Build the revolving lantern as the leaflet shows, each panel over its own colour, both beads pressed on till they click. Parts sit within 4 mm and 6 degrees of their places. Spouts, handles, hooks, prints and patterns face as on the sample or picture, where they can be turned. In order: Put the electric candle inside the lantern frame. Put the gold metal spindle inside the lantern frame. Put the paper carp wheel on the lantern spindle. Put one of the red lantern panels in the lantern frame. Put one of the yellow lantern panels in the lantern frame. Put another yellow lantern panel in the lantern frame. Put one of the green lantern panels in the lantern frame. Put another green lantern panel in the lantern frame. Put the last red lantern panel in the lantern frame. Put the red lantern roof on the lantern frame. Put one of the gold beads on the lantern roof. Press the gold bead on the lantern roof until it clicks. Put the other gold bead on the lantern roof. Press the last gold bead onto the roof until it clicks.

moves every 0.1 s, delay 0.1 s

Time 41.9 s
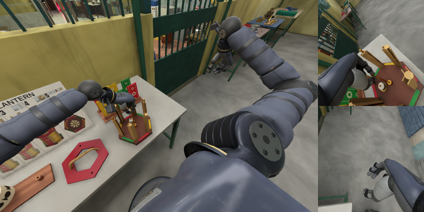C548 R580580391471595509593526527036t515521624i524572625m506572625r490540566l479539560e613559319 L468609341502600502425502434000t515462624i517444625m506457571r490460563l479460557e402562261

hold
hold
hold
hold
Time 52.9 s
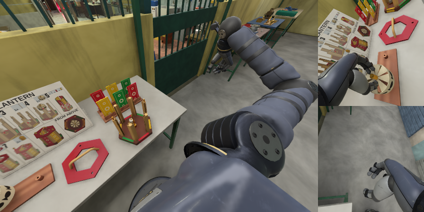C548 R580581391471595509593526528036t515521624i524572625m506572625r490540566l479539560e614559319 L349621254500600500472500404028t515475624i523432625m506432625r490460566l479461560e384560168

Lt500496500i500505500m500505500
Lt500496500i500506500m500505500
Li500505500m500505500
Lt500497500i500506500m500505500
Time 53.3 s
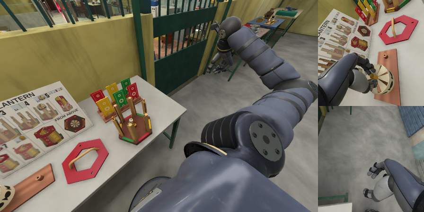C548 R580581391471595509593526527036t515521624i524572625m506572625r490540566l479539560e614559319 L349621254500600500472500404016t515469624i524439626m506438625r490460566l479461560e384560168

Lt500496500i500506500m500505500
Li500506500m500505500
Lt500496500i500506500m500505500
Lt500499499i500502499m500501499
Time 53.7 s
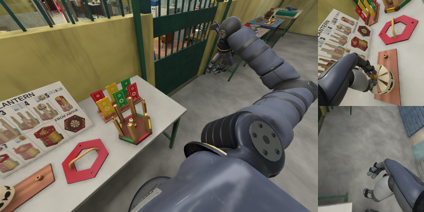C548 R580581391471595509593526528036t515521624i524572625m506572625r490540566l479539560e614559319 L349621254500600500472500404008t515467625i524444626m506444626r490460566l479461560e384560168

Lt500494498i499503498m500502498r500500499l500500499
Lt501489497i499505498m500503498r500500497l501500497
Lt501487496i498506498m500505498
Lr500500497
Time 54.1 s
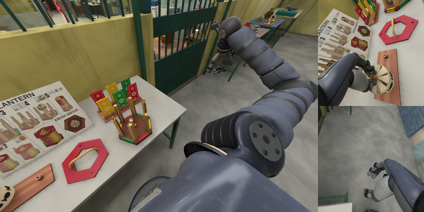C548 R580580391471595509593526528036t515521624i524572625m506572625r490540566l479539560e614559319 L349621254500600500472500404006t515466624i524445626m506444625r490460565l479461558e384560168

Li498507497m500506497r500500497l501500497
Lr500500497
Lr500500497
L500497500m499505498r500500497l500500498
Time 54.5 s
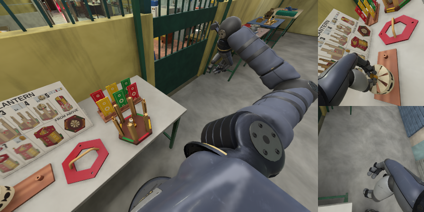C548 R580581391471595509593526527036t515521624i524572625m506572625r490540566l479539560e614559319 L349621254500600500472500404006t515466624i524445626m507445625r490460561l479461555e384560168

L500490500
L500481500t502488497r500499497l500500498
L500473500
L502468501
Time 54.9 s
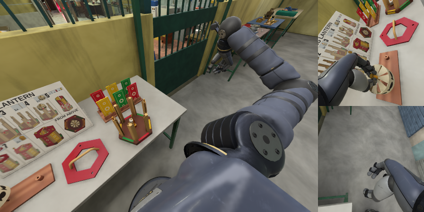C548 R580580391471595509593526527036t515521624i524572625m506572625r490540566l479539560e614559319 L349615254500600500472500404005t515466624i524445626m506445625r491460558l479461553e384559167

L505466504r499499499l500499499
L512468508
L524471517500499500500
L533474524500498500500r500499499l500499499
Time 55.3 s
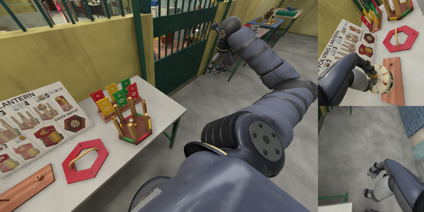C548 R580580391471595509593526528036t515521624i524572625m506572625r490540566l479539560e614559319 L353601256500600500472500404005t515465624i524445626m506445625r490459557l479460552e384557167

L538474527500498499500e496493507
L539474528500498499500e495492511
L538474528
L538475527500498500500
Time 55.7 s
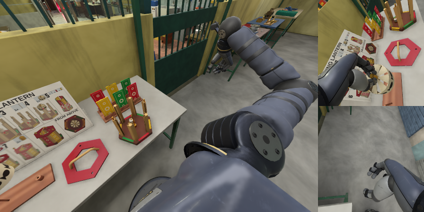C548 R580581391471595509593526528036t515521624i524572625m506572625r490540566l479539560e613559319 L369590268500600500475500403005t515465624i524445626m506445625r490458556l478459551e383554170

L539475527
L539475528501498499500
L540477528501498499500e493491528
L540480529500498499500e493489530
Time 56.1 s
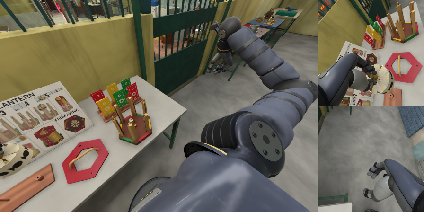C548 R580581391471595509593526527036t515521624i524572625m506572625r490540566l479539560e614559319 L386580280500600500478500402005t515465624i524445626m506445625r490458556l478459551e379552179

L541483530500498500500e494488534
L543487530501498500500e496488537
L543491530501498500500e498489539
L543493531500498499500
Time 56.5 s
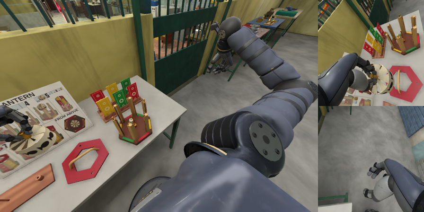C548 R580581391471595509593526527036t515521624i524572625m506572625r490540566l479539560e614559319 L404573293500600500481500402005t515465624i524445626m506445625r490458556l478459551e377547193

L544497531500498499500
L544499531501498500500
L544500530501498500500
L543500530501498500500e512488546
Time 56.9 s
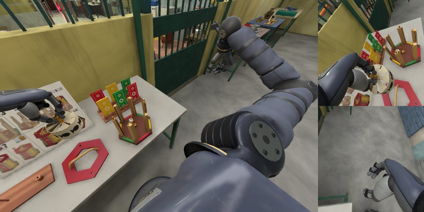C548 R580580391471595509593526527036t515521624i524572625m506572625r490540566l479539560e614559319 L423572306501600501484501401005t515465624i524445626m506445625r490458556l478459551e378543213

L543500531500498500500e516487548
L544499531500498500500e519487547
L544499531501498500500
L543501531501498500500
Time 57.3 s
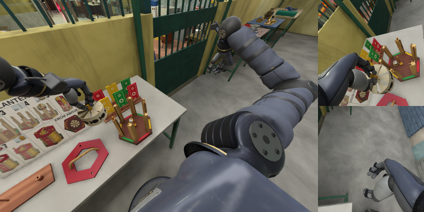C548 R580580391471595509593526528036t515521624i524572625m506572625r490540566l479539560e614559319 L442572320500600500487501401005t515465624i524445626m506445625r490458556l478459551e384538233

L543504531501498499500
L541509529501498499500
L537520526501498500500
L531530521501497500500e523508528
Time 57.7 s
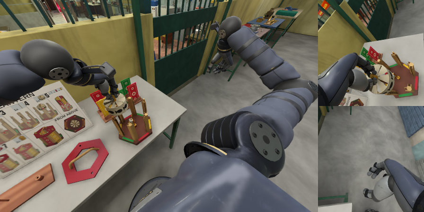C548 R580580391471595509593526527036t515521624i524572625m506572625r490540566l479539560e613559319 L460575333501600501490501401005t515465624i524445626m506445625r490458556l478459551e396536252

L520534513
L510530507501498500500
L503522502
L500513500
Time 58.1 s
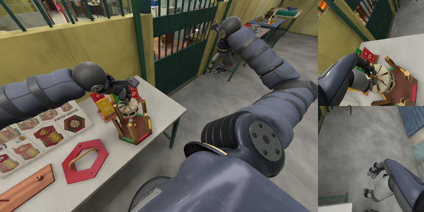C548 R580580391471595509593526528036t515521624i524572625m506572625r490540566l479539560e613559319 L468588338501600502493502400005t515465624i524445626m506445625r490458556l478459551e403541261

hold
L500501499
hold
hold
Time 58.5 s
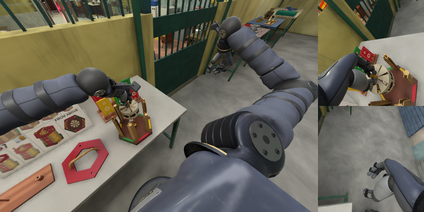C548 R580580391471595509593526527036t515521624i524572625m506572625r490540566l479539560e613559319 L468591338501600502493502400005t515465624i524445626m506445625r490458556l478459551e403543261

L500505500
L500512501499500500500
L500518501499500501500
L500520500499500501500
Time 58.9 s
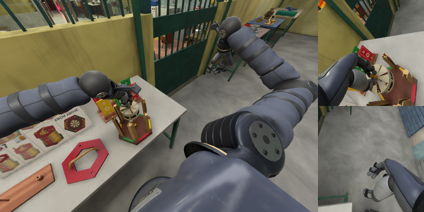C548 R580580391471595509593526527036t515521624i524572625m506572625r490540566l479539560e613559319 L468594339501600501493501400005t515465624i524445626m506445625r490458556l478459551e403545262

L500519500
L500516500e501505501
Re500499500 L500512499
L500508499
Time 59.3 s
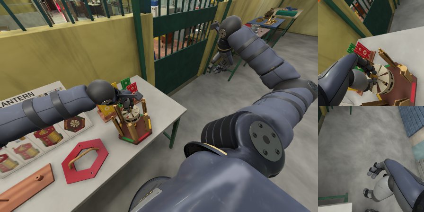C548 R580580391471595509593526527036t515521624i524572625m506572625r490540566l479539560e613558319 L468601339500600500493500400005t515465624i524445626m506445625r490458556l478459551e404547262

L500506500
L500504500
L500501500
hold
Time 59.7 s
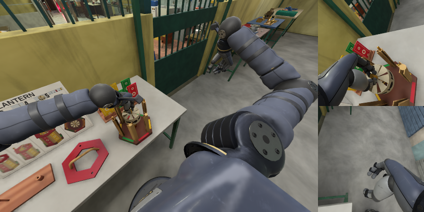C548 R580581391471595509593526527036t515521624i524572625m506572625r490540566l479539560e614559319 L468604339500600500493500400005t515465624i524445626m506445625r490458556l478459551e404549262

hold
hold
L499501498
L499503496
L499504495
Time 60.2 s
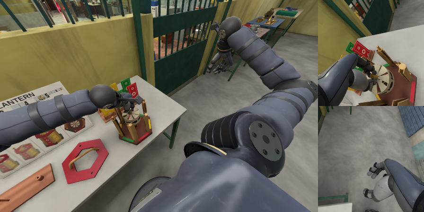C548 R580581391471595509593526527036t515521624i524572625m506572625r490540566l479539560e614559319 L468605338500600501493501400005t515465624i524445626m506445625r490458556l478459551e403549262

L499503496
L499503498
hold
L500502501
